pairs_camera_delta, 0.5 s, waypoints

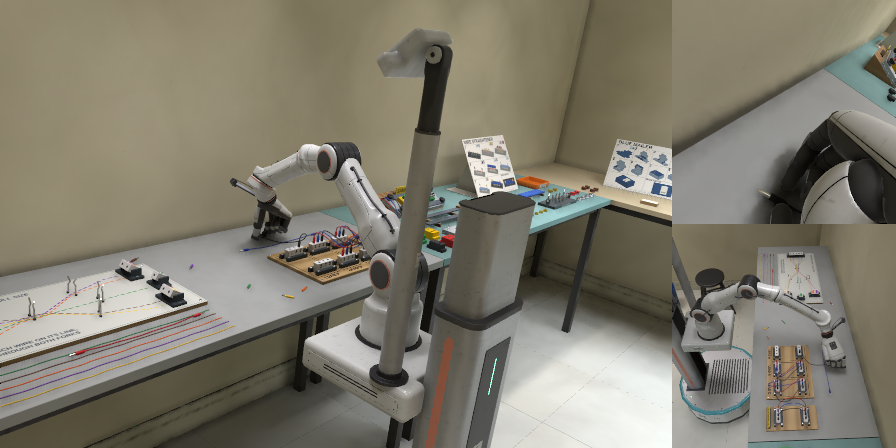R -263 52 2313, -27 89 37, 44 -23 87, 5, tips 24 47 155, 25 87 157, 9 61 105, -14 57 94, -30 55 85. Base. Camera 785, 12 -94 -31

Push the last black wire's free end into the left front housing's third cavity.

position x=-1 y=+2 z=+1 rotation rx=-0.3 ry=+0.1 rz=-0.3 grip=-5 thumb thumb_x=+0 thumb_y=+5 thumb_z=+0 index index_x=+0 index_y=-9 index_z=+0 middle middle_x=+0 middle_y=+0 middle_z=-1 ring ring_x=+0 ring_y=+0 ring_z=+0 little little_x=+0 little_y=+0 little_z=+0 | base forward=+0 left=+0 turn_left=+0.0
